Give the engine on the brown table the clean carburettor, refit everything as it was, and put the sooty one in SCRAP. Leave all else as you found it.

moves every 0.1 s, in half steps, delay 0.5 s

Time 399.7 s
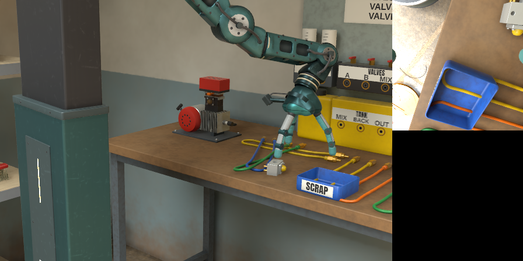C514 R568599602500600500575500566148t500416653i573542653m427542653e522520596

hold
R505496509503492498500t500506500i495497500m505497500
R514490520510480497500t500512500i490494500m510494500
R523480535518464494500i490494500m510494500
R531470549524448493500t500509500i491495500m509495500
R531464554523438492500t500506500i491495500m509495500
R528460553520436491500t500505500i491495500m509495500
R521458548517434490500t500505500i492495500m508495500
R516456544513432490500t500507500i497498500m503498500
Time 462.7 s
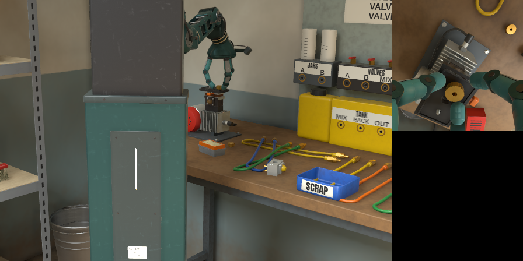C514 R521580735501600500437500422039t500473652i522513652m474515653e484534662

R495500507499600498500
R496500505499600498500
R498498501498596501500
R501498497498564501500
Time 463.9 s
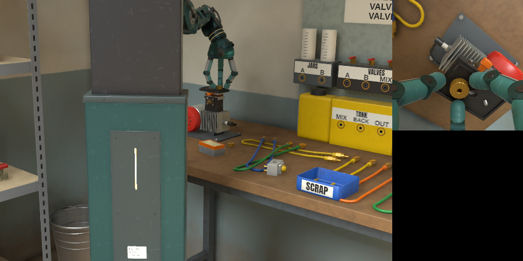C514 R521580735500600500416500554033t500475652i521512652m478513653e486519682

R512500477
R486500480
R469500490
R463500500m503498499
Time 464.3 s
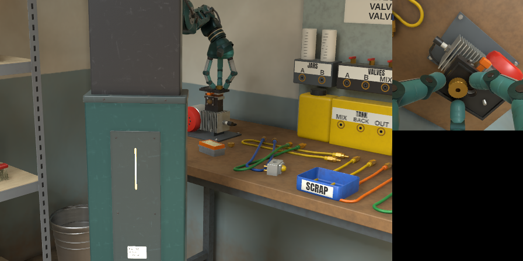C514 R520580735500600500416500554033t500475652i521512652m478513653e486519682

R465502511m507496498
R473500520m508495497
R489498529
R503500533m501500500
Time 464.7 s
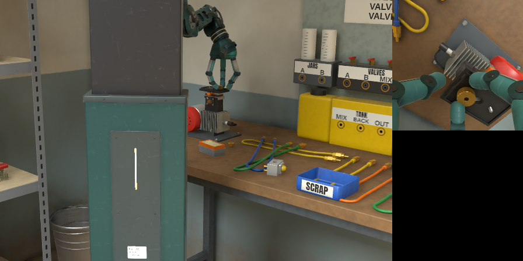C514 R522580731500600501416500554036t500475652i521512652m475515654e486522678

R517500534m499501501
R525500532t500506499
R529500518t500508498
R531500501t500506498
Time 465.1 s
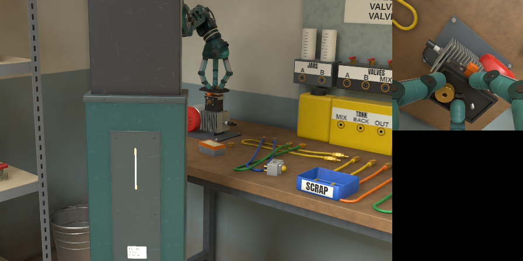C514 R516580734500600500416500554032t500474653i521512652m480512652e483521680

R528498481t500501500
R522498471t500499500
R517500461t500498501i495497499
R509500463i492495498
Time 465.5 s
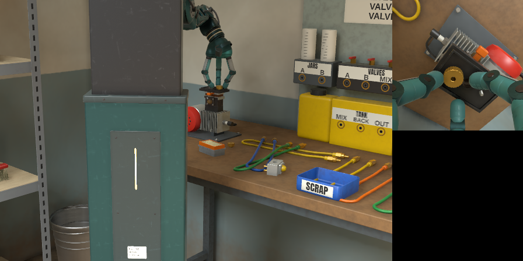C514 R520580740500600500416500554033t500474653i521512652m479512652e486514686

R491500473i492495498
R475502480i497498499
R464502493i501500500
R460502502
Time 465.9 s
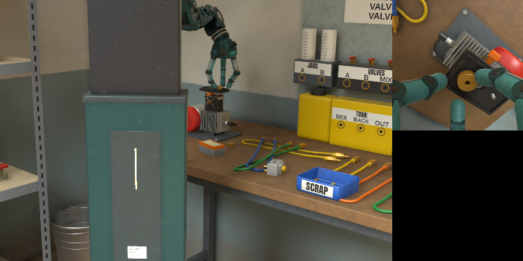C514 R523580737500600500416500554036t500477652i527516654m479512653e488515685

R463502512
R475500521m507496498
R492498530
R506500534m501499499
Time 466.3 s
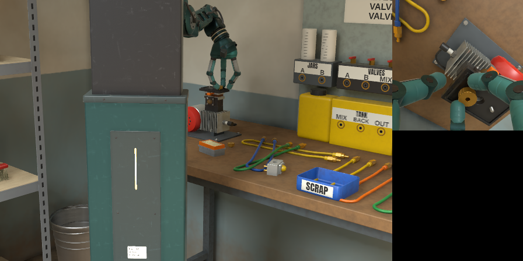C514 R522580731500600501416500554033t500476653i519511652m475514654e486522678

R517500534t500503499
R524500530t500506498m499501500
R528500516t500508497
R531500498
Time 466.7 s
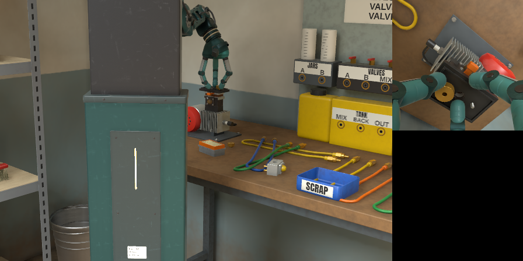C514 R516580734500600500416500554033t500474653i521512652m479512653e483521680

R527498480t500501500
R522498469t500498501
R517500461i495497499
R506500462i492495498
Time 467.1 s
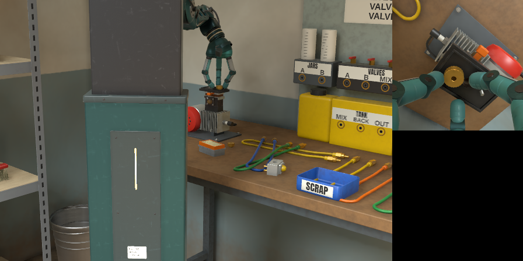C514 R520580740500600500416500554032t500475653i521512652m480512652e486514686

R489502472i492495497
R473502481i497498499
R463500496i501500500
R459502505
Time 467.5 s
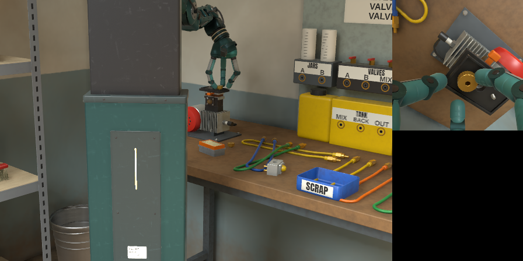C514 R524580736500600500416500554036t500477652i527516654m479512652e488515684

R464502514m506496498
R478500522m507496498
R495498531m503498499
R507500533m501500500
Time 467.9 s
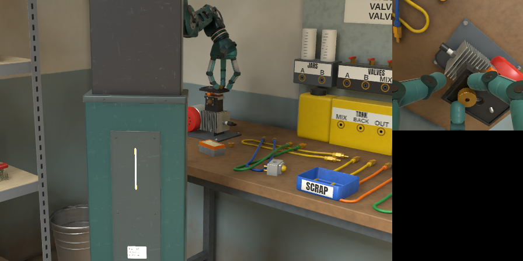C514 R522580731500600501416500554034t500476653i519511652m475515654e486522678

R519500533t500503499
R526500529t500507498
R529500514t500508497m499500500
R530498496t500504499
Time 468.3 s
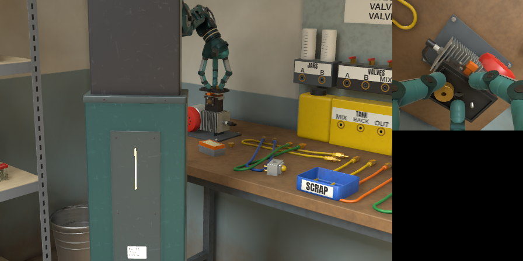C514 R516580735500600500416500554033t500474653i521512652m479512652e483521680

R526498478t500500501
R522498466t500498501
R516500459i495497498
R504500463i492495498
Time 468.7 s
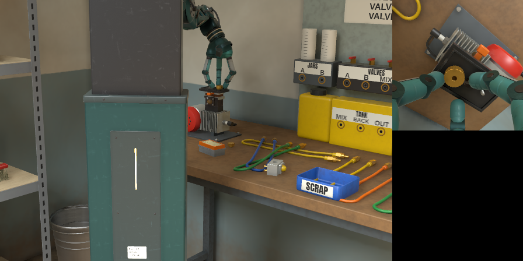C514 R520580740500600500416500554032t500475653i521512652m480512652e486514686

R485502474i493496498
R470502485i498499500
R462500499
R459502505i501501501
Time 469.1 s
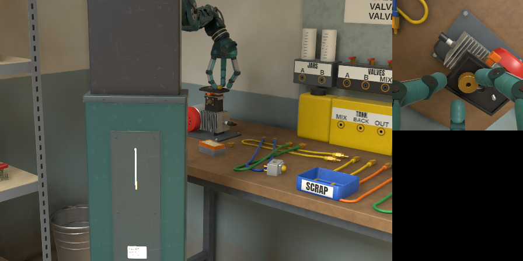C514 R524580736500600500416500554036t500476653i527516654m479512652e488515684

R467502514i501501500m506496498
R479500524m507496498
R497498532m503498500
R510500533m500500501
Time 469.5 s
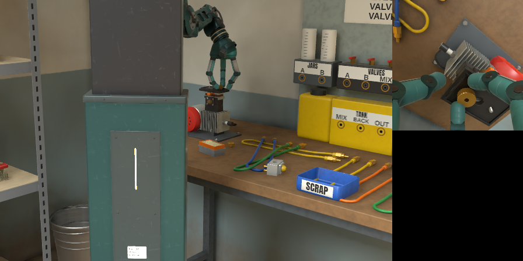C514 R522580731500600501416500554035t500476653i520511652m474515654e486522678

R522500534t500504499
R527500526t500507498m499501500
R528500509t500507498
R530498492
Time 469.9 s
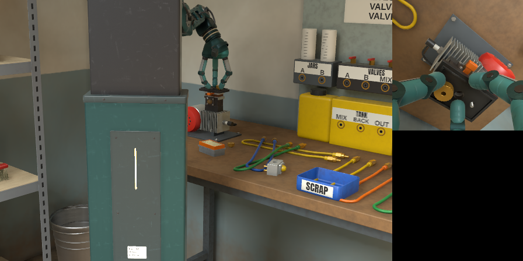C514 R516580735500600500416500554033t500473653i521512652m480512652e483521680

R524498477t500499500
R520500466
R514502460i494497498
R502500464i492495498
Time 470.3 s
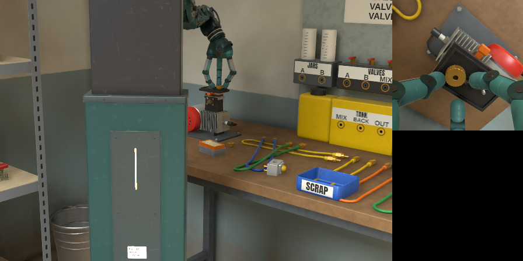C514 R520580740500600500416500554032t500476653i521512652m479512653e486513687

R483500475i493496498
R469500486i498499500
R462500499i501501500
R460502507m504498499
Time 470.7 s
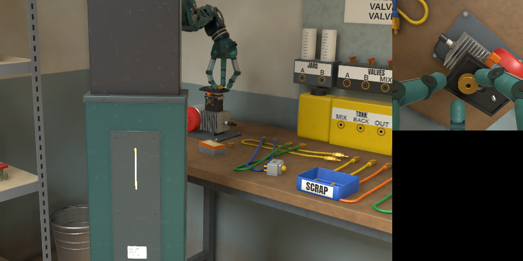C514 R523580737500600500416500554036t500476652i527516654m479512652e488516684

R468502516m507496498
R483500526m507496498
R498498533m502499499
R510500533
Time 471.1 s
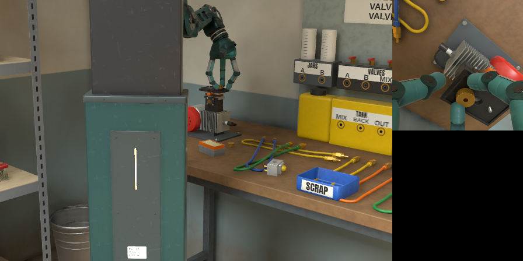C514 R522579731500600501416500554034t500476652i519511652m475514654e486522678

R521500532t500505499
R526500524t500508498
R516500504t500508498
R506500483t500502499
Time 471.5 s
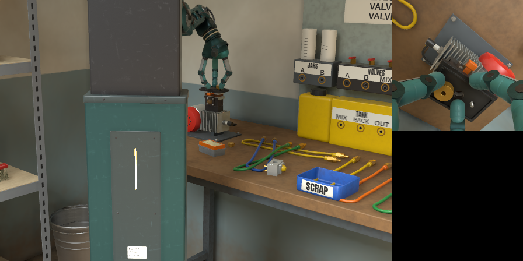C514 R516580735500600500416500554033t500473653i521512652m480512652e483520681

R500500472t500499500
R500498477
R500500488
hold
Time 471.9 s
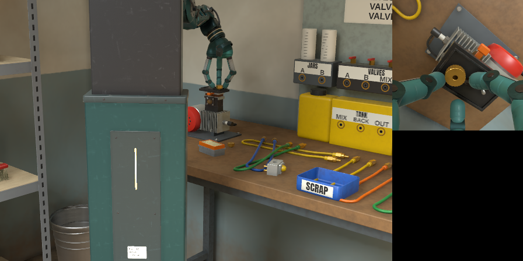C514 R520580740500600500416500554031t500476652i521512652m480512652e486513687

hold
R498500501
hold
hold
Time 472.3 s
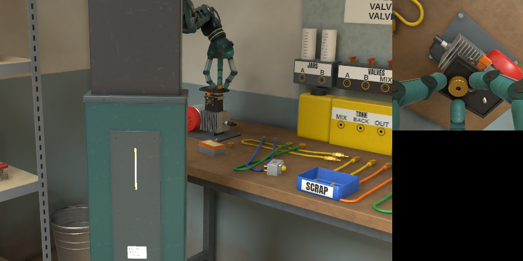C514 R520580735500600500416500554031t500476652i521512652m480512652e486518683

R502500520
R504500535
R513498523
R524500498
